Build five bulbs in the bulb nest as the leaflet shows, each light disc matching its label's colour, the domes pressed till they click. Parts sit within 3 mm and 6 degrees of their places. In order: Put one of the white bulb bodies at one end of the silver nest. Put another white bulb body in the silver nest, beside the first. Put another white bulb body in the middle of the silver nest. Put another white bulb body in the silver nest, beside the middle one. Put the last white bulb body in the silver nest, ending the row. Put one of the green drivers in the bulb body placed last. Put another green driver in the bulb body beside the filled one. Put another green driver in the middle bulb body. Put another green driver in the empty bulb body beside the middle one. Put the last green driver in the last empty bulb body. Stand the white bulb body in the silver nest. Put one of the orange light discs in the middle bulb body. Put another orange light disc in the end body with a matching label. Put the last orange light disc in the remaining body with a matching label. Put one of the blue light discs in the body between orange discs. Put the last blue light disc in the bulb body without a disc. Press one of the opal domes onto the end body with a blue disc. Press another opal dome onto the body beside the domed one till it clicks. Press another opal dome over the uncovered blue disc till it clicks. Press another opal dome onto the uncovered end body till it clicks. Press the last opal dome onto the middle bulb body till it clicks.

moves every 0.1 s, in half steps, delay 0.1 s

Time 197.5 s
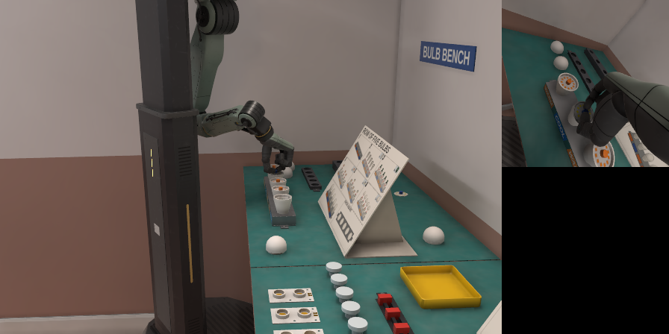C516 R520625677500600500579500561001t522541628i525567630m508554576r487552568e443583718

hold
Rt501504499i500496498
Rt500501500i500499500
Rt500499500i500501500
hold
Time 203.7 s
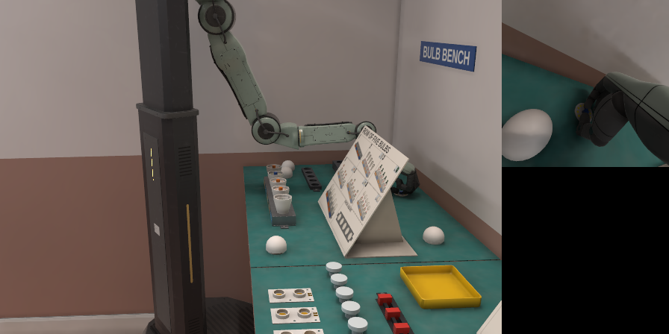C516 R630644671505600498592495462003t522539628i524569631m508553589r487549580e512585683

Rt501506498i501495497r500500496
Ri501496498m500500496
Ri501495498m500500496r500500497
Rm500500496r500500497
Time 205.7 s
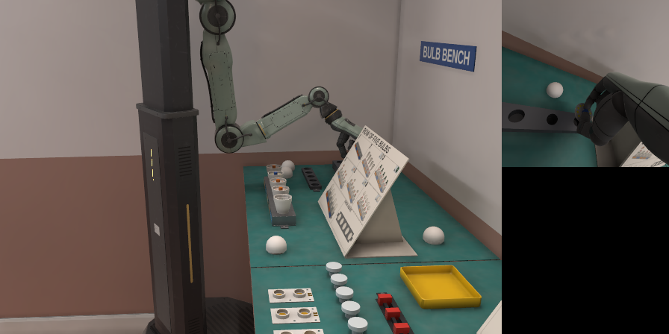C516 R588615682505600498592495462000t522541628i524568631m508554576r486551567e479592685

R404496447
R412496435501500504500
R423496429
R432496427
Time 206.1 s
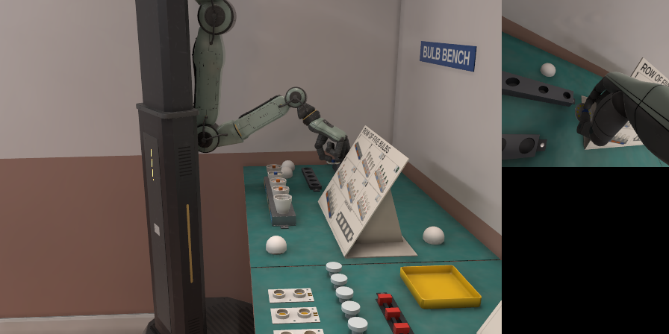C516 R568614670503600499593497462000t522541628i524568631m508554576r486551567e459592686

R440498430
R447496433499500502500
R451496434
R450496436
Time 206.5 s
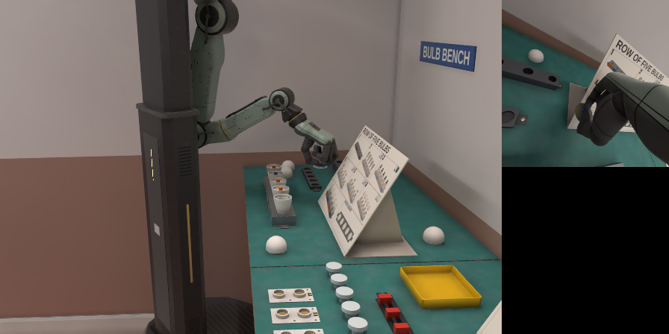C516 R555613654503600500593497462000t522541628i524568631m508554576r486551567e451590693

R452496438499502502500
R452496438
R452496438499500504500
R452496437
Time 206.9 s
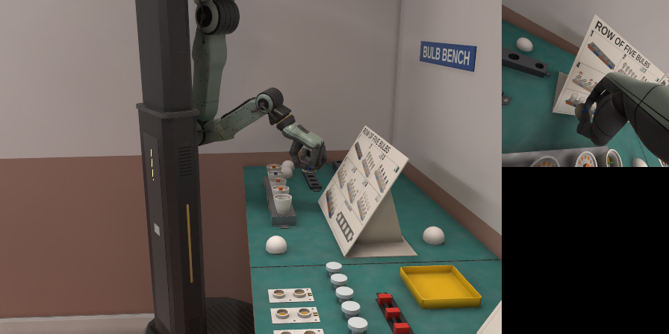C516 R544612641502600500592498462000t522541628i524568631m508554576r486551567e454590701

R451496434
R447496433
R445498432
R442506429501502504500
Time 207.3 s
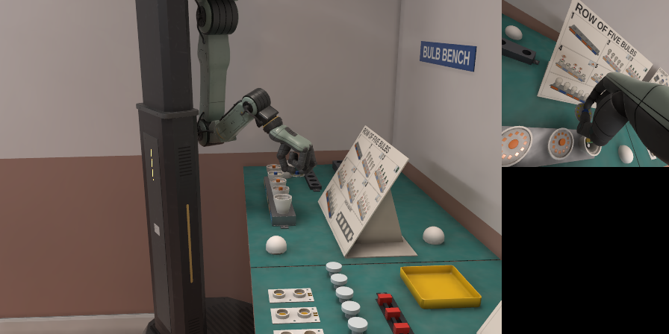C516 R532611626502600500593498462000t522541628i524568631m508554576r486551567e462591701

R444516425
R460532446
R480544474
R493532491499500502500
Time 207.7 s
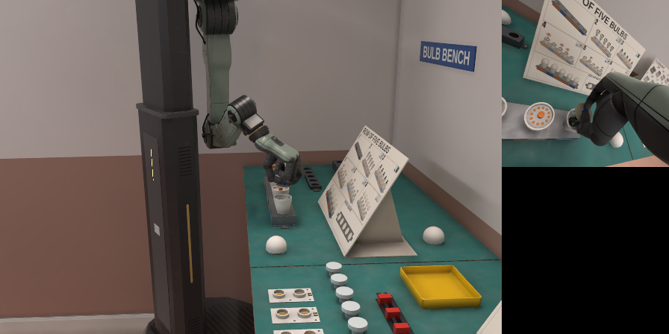C516 R522616613501600500592499462000t522541628i524568631m508554576r486551567e469592696

R498512499
hold
hold
R502514501
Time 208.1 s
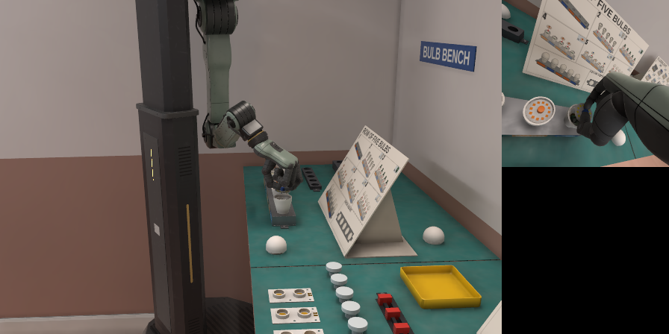C516 R522619612500600500592500462000t522541628i524568631m508554576r486551567e469592696

R503526503
R501526504
R499520502
R500512500
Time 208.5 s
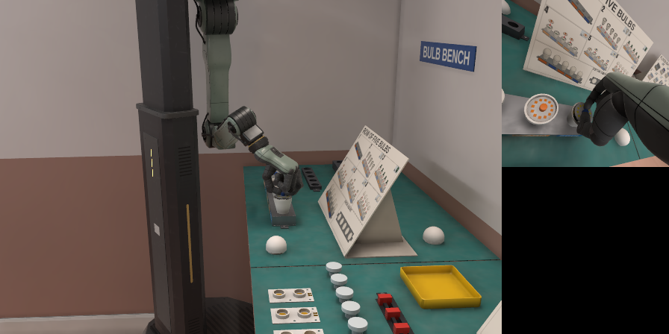C516 R522624613500600500592500462000t522541628i524568631m508554576r486551567e468592698

hold
hold
Rt501504498i501496498
Rt500501499i500499499
Rt500499500i500501500
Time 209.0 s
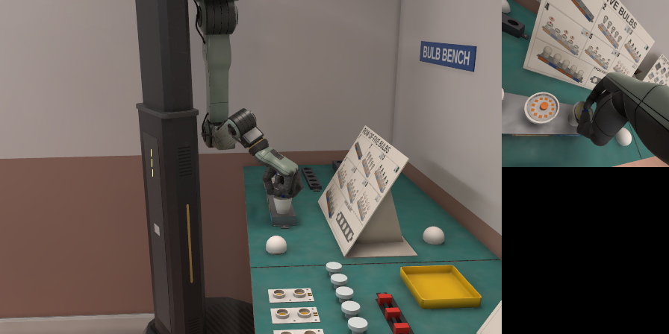C516 R522625613500600500592500462000t522541628i524568631m508554576r486551567e468592699

hold
Rt500499500i500501500
Rt500499500i500501500
Rt500497500i499503500
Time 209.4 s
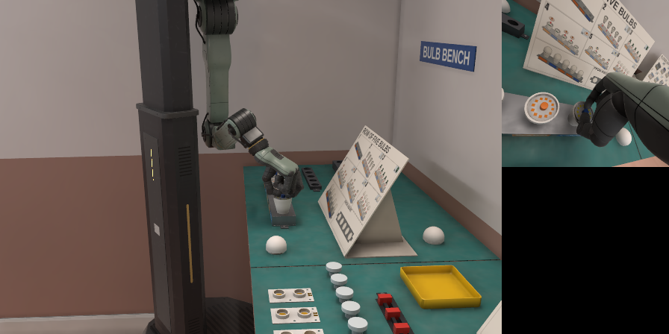C516 R522625613500600500592500462003t522540628i524570631m508554576r486551567e468592699

Rt500496500i499504500
Rt500497500i499504500m500499503r500499502
Rt501500500m500499507r500499506
Rt500502500
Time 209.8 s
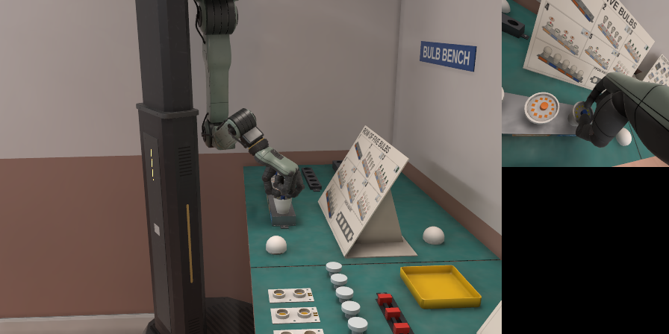C516 R522625613500600500592500462008t522536628i524573631m508553576r486551567e468592699

Rm500500505r501499505
Rt500501500
hold
hold
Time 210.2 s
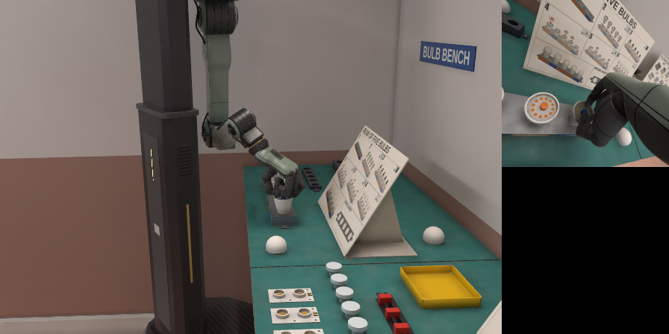C516 R522625613500600500592500462006t522538628i524574631m508553584r487549574e468592699

R500484500t500499500i500501499m500500503r500499503
R500466500m500500504r500499504
R500458500i500501500m500500503r500499504
R500462500m500500503r500500503
R500478500
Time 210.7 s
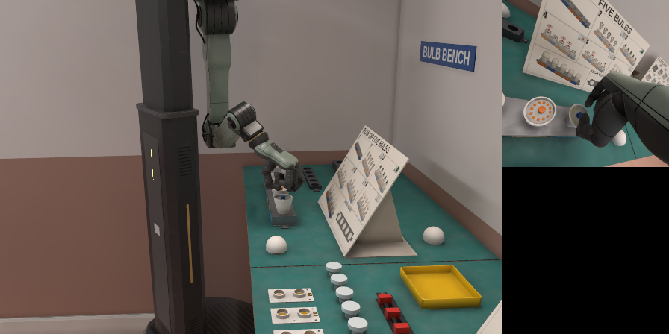C516 R522619613500600500592500462008t522537628i524575630m508553587r487548578e469592697

R500492500
hold
hold
hold
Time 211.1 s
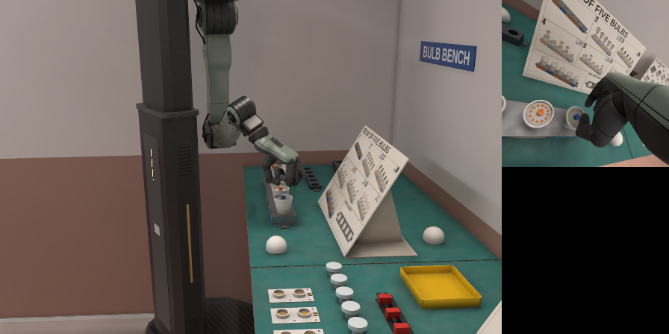C516 R522616613500600500592500462008t522537628i524576631m508552589r487548579e469592695

Rt500497505i499505506m499500505
Rt500483516i497520517m498506527
Rt501466520i503537519m498532551
Rt500459514i506537511m500561553
Rt498468504i505525501m502565532
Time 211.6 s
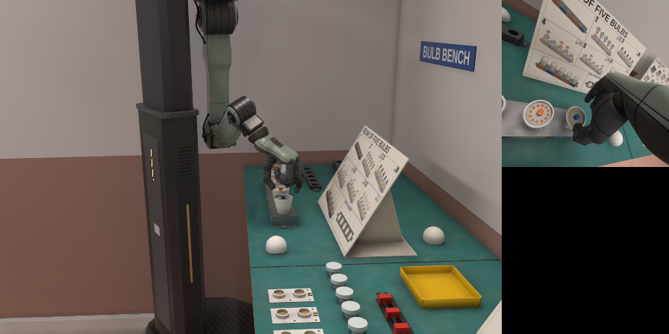C516 R522616613500600500592500462055t523513647i524606650m507567630r487548579e469592695

Rt497483499i505513498m501538509
Rt498493498m501519500
Rt499497499
hold
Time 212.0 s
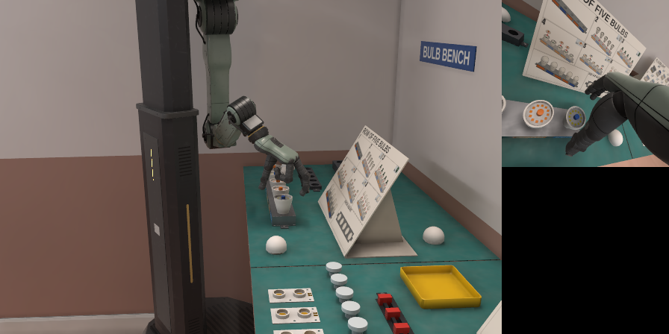C516 R522616613500600500592500462115t520488648i530625649m508622650r487548579e469592695

Rm500502500
hold
R508496503t500507501i501494501m500497500
R528488512t500511501i501490501m500494500
R550476522t500513501i500489501m500490500
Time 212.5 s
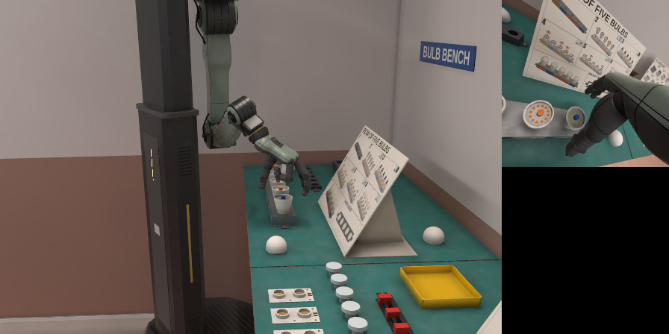C516 R522615613500600500592500462115t520489648i530624649m508625650r487548579e469592695

R567466534t500512500i500490500m500489500
R573460545t500511500i500490500m500489500
R573458553t500506500i500489500m500489500
R568456560t500506500i500496500m500490500
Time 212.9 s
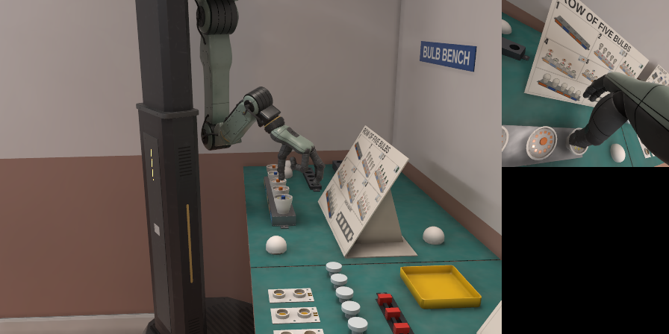C516 R536609620499600500592501462087t520505649i531609650m508612650r487548579e468592692

R564456565i500496500m500495500
R561456568t500502500i500499500m501500500
R556456570t500509500i500495500m500497500r500500499
R551456573t500501500i500499500m500498500r500500501
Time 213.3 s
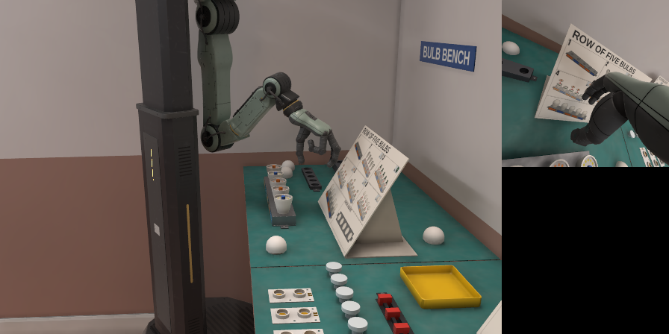C516 R550599634499600499592500462074t520510649i531603650m508604650r487548579e469592687

R547456578t500506500i500497500m500496500r500500499
R546456580t500496500i500501500m500499500r500500501
R544458579m500501500
R544458579m500501500
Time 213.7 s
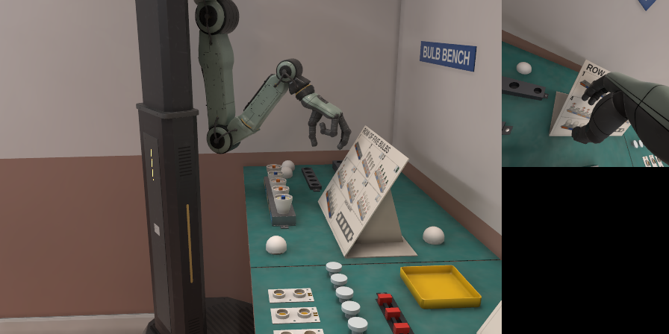C516 R561589651500600499592500461067t520515649i531600650m508601650r487548579e476592683

R544460579
R542474578
R539508571
R529536555
